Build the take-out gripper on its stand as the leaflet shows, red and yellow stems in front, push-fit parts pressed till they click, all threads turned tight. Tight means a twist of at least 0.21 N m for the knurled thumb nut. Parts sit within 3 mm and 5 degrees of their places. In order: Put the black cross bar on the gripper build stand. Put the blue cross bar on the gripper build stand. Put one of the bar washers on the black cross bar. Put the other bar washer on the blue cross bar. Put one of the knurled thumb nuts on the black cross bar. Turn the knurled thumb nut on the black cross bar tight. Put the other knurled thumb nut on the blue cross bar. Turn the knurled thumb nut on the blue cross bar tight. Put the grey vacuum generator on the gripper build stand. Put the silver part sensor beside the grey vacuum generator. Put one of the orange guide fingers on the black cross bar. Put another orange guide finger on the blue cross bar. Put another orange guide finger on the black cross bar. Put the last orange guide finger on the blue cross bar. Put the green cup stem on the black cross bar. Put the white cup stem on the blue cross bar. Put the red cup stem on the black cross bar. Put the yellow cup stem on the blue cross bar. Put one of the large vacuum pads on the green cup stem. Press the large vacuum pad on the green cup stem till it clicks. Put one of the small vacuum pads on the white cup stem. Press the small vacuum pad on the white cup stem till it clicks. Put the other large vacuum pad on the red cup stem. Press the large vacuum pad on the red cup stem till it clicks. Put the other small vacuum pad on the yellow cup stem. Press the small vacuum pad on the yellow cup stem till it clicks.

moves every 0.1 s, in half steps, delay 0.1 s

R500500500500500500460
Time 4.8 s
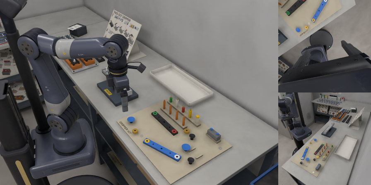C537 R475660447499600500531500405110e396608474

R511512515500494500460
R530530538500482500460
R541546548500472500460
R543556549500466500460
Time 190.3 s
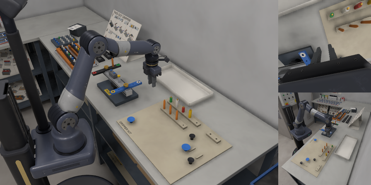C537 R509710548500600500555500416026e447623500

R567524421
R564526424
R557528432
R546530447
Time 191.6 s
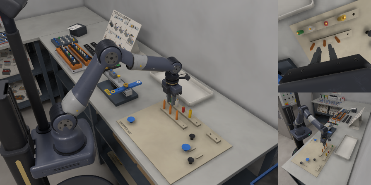C537 R533722522500600500555500416026e461630493

hold
hold
R499528497
R500554496
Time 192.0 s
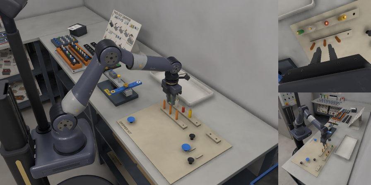C537 R533722522500600500555500416026e461630493

R500556496
R499544497
R500524500
R498506499
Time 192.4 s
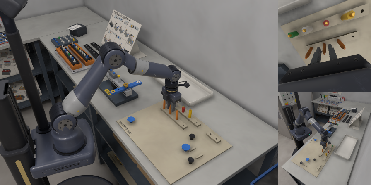C537 R533733521500600500555500416026e465634494

hold
hold
R498498499500500500474
hold
hold
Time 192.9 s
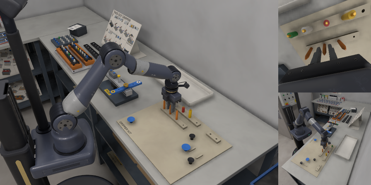C537 R533734522500600500555500416024e465634494

hold
hold
hold
R499496497
R499480497
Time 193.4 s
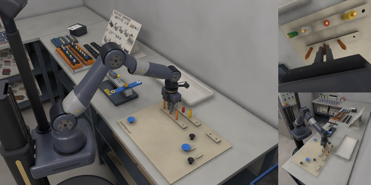C537 R533734522500600500555500416011e465634495

R498458499
R492438503
R486426509
R470422521
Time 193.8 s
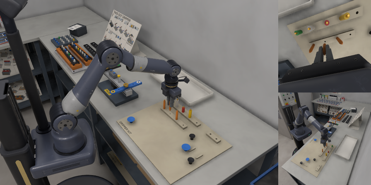C537 R532724522500600500554500416011e462631494

R454422536
R438430549
R427444555
R424460558
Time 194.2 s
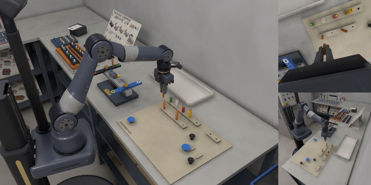C537 R521709531501600500554499416011e452624494

R420470563
R420476563
R420478563500500500500
R417482564
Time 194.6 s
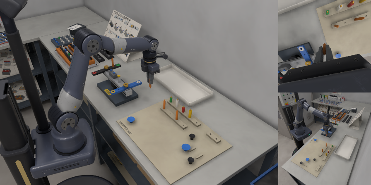C537 R504703545501600499554499416011e441619497

R417490564
R423502560
R432514553
R451526537
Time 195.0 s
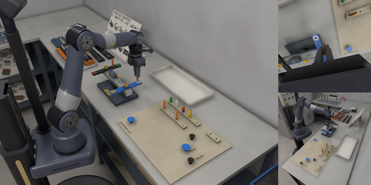C537 R487702559501600499554499416011e433617500

R474534518
R491524505
hold
R499498497
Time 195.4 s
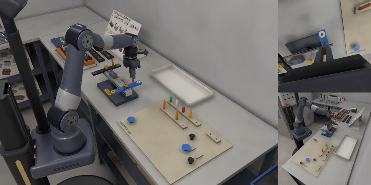C537 R481708563501600499554499416011e432618503

hold
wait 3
R501498496
hold
hold
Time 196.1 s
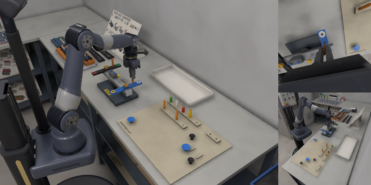C537 R482707563501600499554499416011e432618503

hold
R501502498
R501506498
R501508498
R501510498
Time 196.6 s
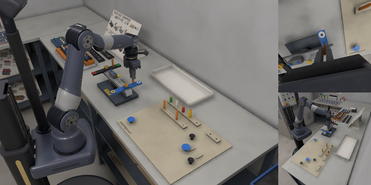C537 R482708563501600499554499416011e432618503

R501510498
R499510497
R499512497
R499510497499500502500
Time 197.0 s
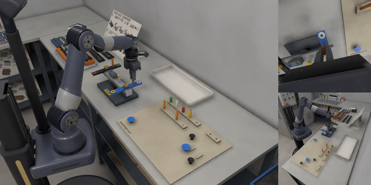C537 R482711563501600499554499416011e433618504

R499510497
R499514497
R499518497
R501500498500500500500
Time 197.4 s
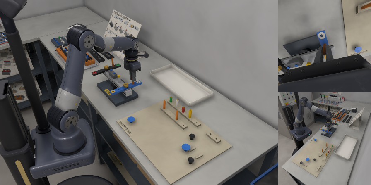C537 R482711563500600499554499416011e433619504

R501498498
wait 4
R501496498
R501494498
hold
hold
R499498497
hold
